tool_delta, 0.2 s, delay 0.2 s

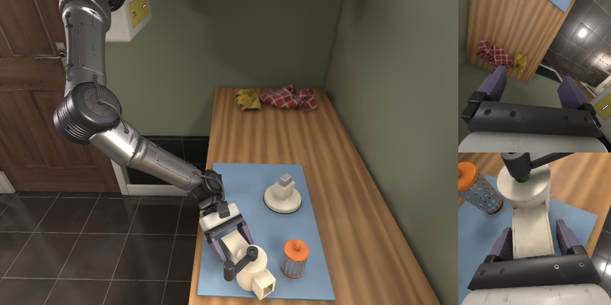R 14 633 422, 45 57 -69, -84 0 -55, 72. L 103 120 1063, -3 99 -15, -96 -7 -26, 94. Camera 679, 0 61 79, 100 0 0

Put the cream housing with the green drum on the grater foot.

R500500500500500500460 L500500500
